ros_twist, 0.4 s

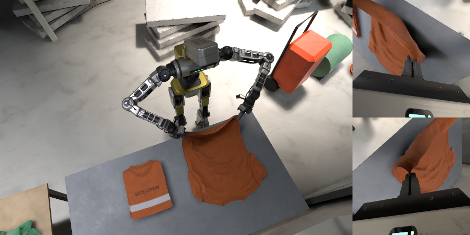R 411 -213 970, 24 48 -84, 34 77 54, 3. L 415 196 970, 25 -48 -84, -17 83 -52, 3. Base. Camera 967 -422 2430, -44 13 -89, 35 94 -4

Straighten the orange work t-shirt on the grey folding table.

right_twist: {linear: {x: -0.001, y: 0.000, z: 0.011}, angular: {x: -0.27, y: -0.55, z: 0.95}}
right_gripper: {position: 0.000}
left_twist: {linear: {x: 0.000, y: 0.000, z: 0.011}, angular: {x: 0.26, y: -0.53, z: -0.95}}
left_gripper: {position: 0.000}
cmd_vel: {linear: {x: 0.000, y: 0.000}, angular: {z: 0.000}}
